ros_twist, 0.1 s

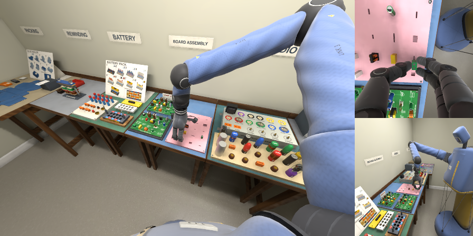R 566 -84 878, -1 0 -100, -89 46 0, 9, tips 0 -15 176, 15 15 178, -15 16 178. Base. Head -7 43. Camera 139 -14 1424, 72 -9 -68, -12 -99 0

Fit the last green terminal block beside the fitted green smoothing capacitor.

twist: {linear: {x: 0.125, y: 0.243, z: -0.013}, angular: {x: 0.00, y: 0.00, z: 0.00}}
gripper: {position: 0.000}
thumb: {thumb_x: 0.000, thumb_y: 0.000, thumb_z: 0.000}
index: {index_x: 0.000, index_y: 0.000, index_z: 0.000}
middle: {middle_x: 0.000, middle_y: 0.000, middle_z: 0.000}
cmd_vel: {linear: {x: 0.000, y: 0.000}, angular: {z: 0.00}}
head: {pan: 0.00, tilt: 0.00}
